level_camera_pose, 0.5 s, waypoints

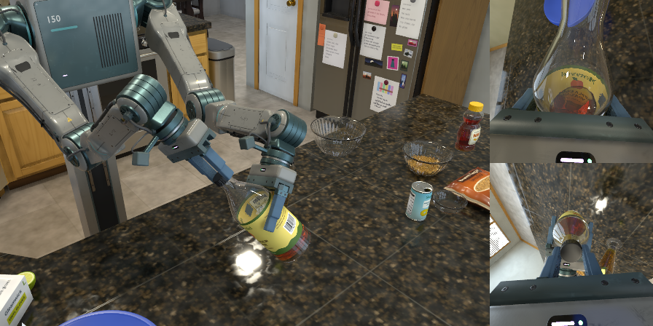R -55 453 719, 64 77 1, -64 52 57, 34. L 18 563 707, -32 72 -61, -51 41 75, 88. Camera 771, -1 51 86, 100 1 0
R486613430564577501436552557034 L505641427468572439449541575088

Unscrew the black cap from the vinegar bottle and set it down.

R486613430564577501436553445024 L505640428461578451460533585078
